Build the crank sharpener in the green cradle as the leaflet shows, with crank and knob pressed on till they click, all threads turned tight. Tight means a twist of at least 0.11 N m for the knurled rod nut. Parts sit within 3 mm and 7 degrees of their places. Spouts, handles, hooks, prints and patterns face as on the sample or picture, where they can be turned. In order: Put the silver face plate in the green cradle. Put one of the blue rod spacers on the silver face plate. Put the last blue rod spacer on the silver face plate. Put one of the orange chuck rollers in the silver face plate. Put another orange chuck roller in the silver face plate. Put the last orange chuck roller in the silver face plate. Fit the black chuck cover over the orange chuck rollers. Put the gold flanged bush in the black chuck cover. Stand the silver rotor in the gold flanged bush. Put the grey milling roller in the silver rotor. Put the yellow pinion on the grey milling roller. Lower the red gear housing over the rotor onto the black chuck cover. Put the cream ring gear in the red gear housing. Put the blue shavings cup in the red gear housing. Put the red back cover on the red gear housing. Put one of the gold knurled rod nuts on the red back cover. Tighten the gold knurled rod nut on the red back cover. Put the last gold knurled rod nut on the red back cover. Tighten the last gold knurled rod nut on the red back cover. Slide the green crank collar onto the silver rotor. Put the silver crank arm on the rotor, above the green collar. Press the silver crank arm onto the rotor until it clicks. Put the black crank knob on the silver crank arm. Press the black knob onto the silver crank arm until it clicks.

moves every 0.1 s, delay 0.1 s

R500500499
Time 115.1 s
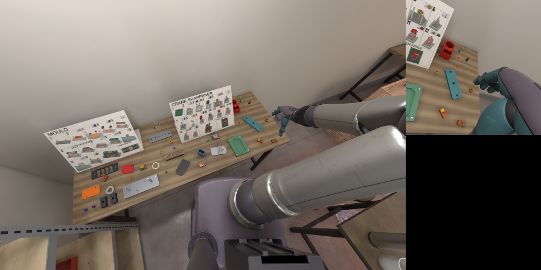C560 R588648351500600500500500600096t515488623i521606624m504606625r487607622l472604602e568532269 E499560

hold
Ri501500500r500489501l500498501
Ri502500500m501500500r500458494l502476507
Ri502500500m502500500r502437467l506446496
Rm502500500r503450448l507439468
Rl505462455
Rl501489465
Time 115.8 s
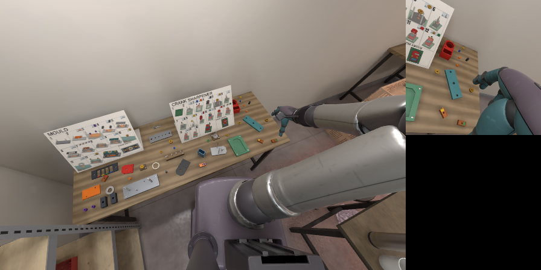C560 R588649351500600500500500600096t515488623i523605624m506606625r489543590l477549597e568532269 E499560

Rl500500486
Rr500500495l501500495
Rl501501496 B499504503
Rr500501497l500501497 B498514513
R498499499 B496527525
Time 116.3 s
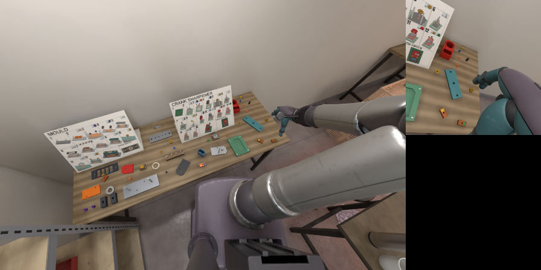C560 R588649351500600500500500600096t515488623i523606624m506606625r490540567l479538561e567532269 E499560

B493541538
B490552547
B488560555
B487563559
B487564560
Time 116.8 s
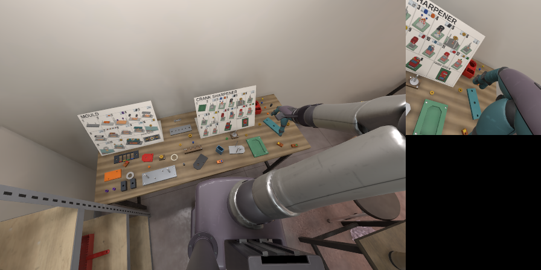C560 R587649351500600500500500600096t515488623i523606624m506606625r490541566l479539560e567532269 E499560

B488561557
B489556552
B491547544
B493536534
B496522521
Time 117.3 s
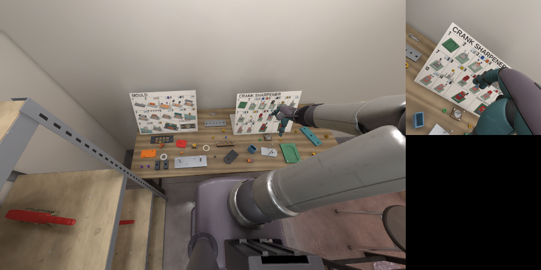C560 R588648351500600500500500600096t515488623i523606624m506606625r490541566l479539560e569532269 E499560

B498509509
hold
hold
hold
hold
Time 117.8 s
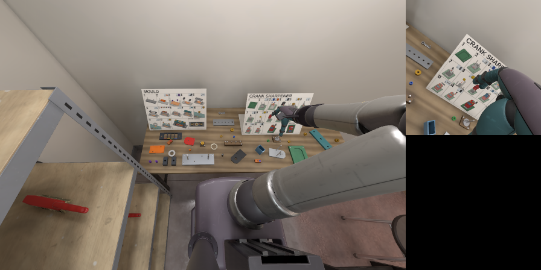C560 R588649351500600500500500600096t515488623i523606624m506606625r490541566l479539560e568532269 E499560

hold
hold
hold
hold
hold
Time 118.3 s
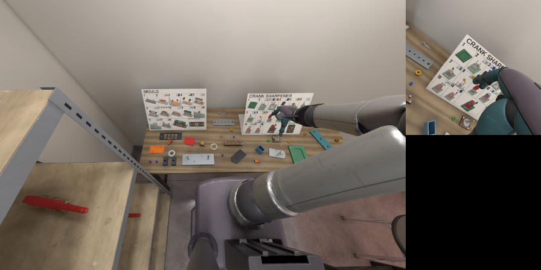C560 R588649351500600500500500600096t515488623i523606624m506606625r490541566l479539560e568532269 E499560

hold
Re496501499
R500499499
Re491504499
Re489505498
Re487507498
Re485508498
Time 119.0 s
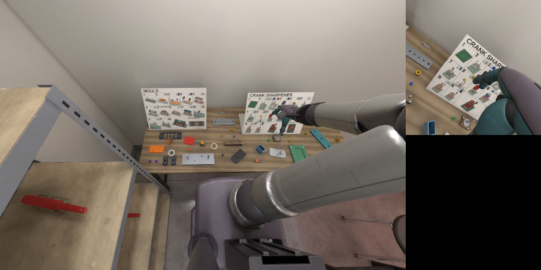C560 R588646351500600500500500600096t515488623i523606624m506606625r490541566l479539560e566530269 E499560

Re484509497
Re483510497
Re482512496
Re481514496
Re480516495
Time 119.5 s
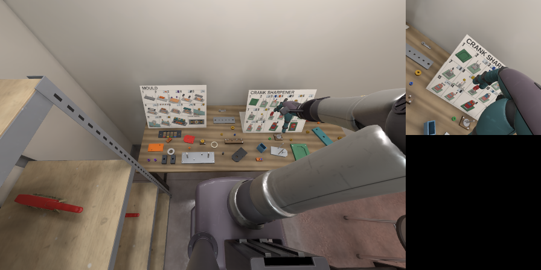C560 R588640351500600500500500600096t515488623i523606624m506606625r490541566l479539560e560528268 E499560

Re479517495
Re478519495
R500498500e478520495
Re478522494
Re478524494
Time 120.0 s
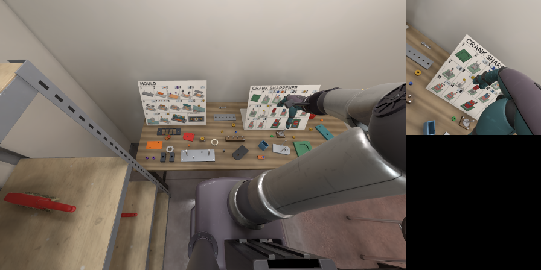C560 R588631351500600500500500600096t515488623i523606624m506606625r490541566l479539560e552526266 E499560

R500499499e479526494
Re479527495
Re480527495
Re482527495
Re483527496
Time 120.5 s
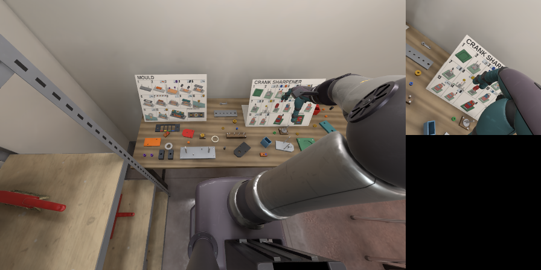C560 R588620351500600500500500600096t515488623i523606624m506606625r490541566l479539560e543524264 E499560

Re484527496
Re486528496
Re486528496
Re488529497
Re488529497
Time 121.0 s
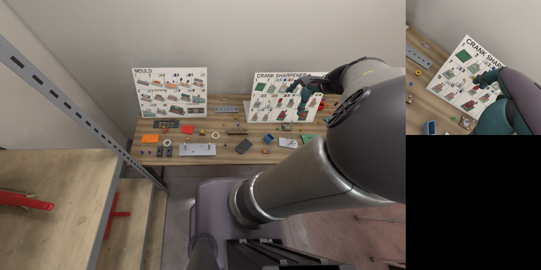C560 R588608351500600500500500600096t515488623i523606624m506606625r490541566l479539560e537524262 E499560

Re489529498
Re490529498
Re491529498
Re492529498
Re493529498
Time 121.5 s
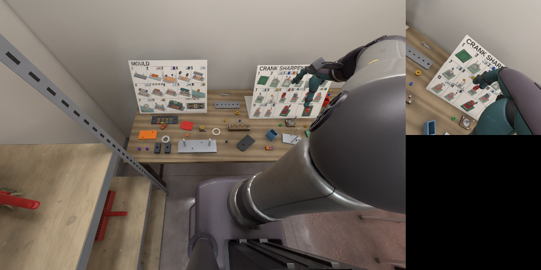C560 R588597351500600500500500600096t515488623i523606624m506606625r490541566l479539560e533524261 E499560

Re494529499
Re495529499
Re496529499
Re497529499
Re498529500
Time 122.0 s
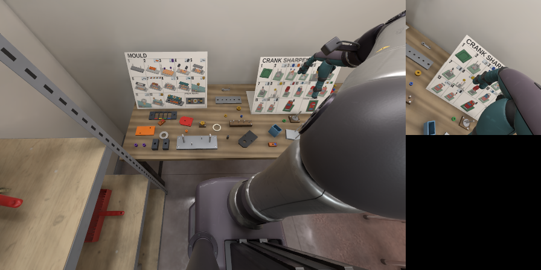C560 R588586351500600500500500600096t515488623i523606624m506606625r490541566l479539560e530524261 E499560

Re498529500
Re499529500
R500501499e500529500
Re501526500
Re502523500
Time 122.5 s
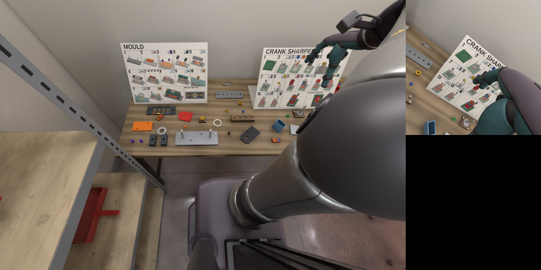C560 R588575351500600500500500600096t515488623i523606624m506606625r490541566l479539560e530524261 E499560

Re502520500
Re502518501
Re502516501
Re502514501
hold
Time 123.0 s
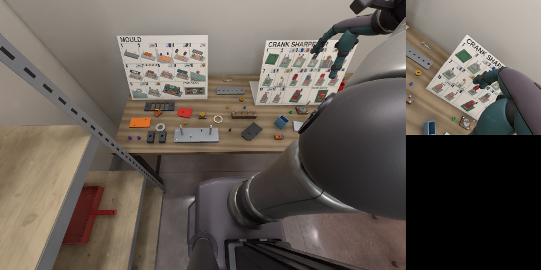C560 R588567351500600500500500600096t515488623i523606624m506606625r490541566l479539560e530524261 E499560

Re502510500
hold
Re502508500
hold
hold
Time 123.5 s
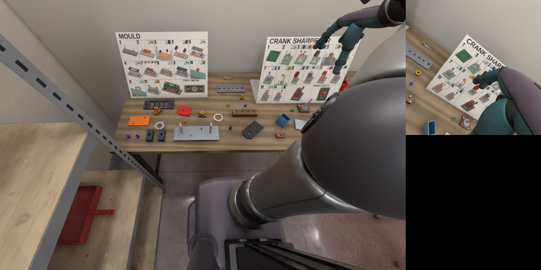C560 R588564351500600500500500600096t515488623i523606624m506606625r490541566l479539560e531525261 E499560

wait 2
E500498
E501483
E502459
E503440
E503441
